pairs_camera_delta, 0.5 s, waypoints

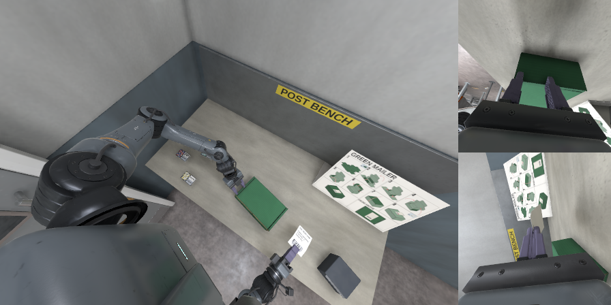R 294 433 685, 76 -55 34, -7 46 88, 0. L 55 198 845, 35 69 64, 73 -62 27, 45. Base. Camera 943, 0 -40 -92

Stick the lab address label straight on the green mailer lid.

R: position x=-76 y=-74 z=+30 rotation rx=-1.0 ry=-1.7 rz=-1.1 grip=-1 | L: position x=+22 y=-10 z=-39 rotation rx=-0.4 ry=-0.4 rz=-0.1 grip=-15 | base forward=+0 left=+0 turn_left=+0.0
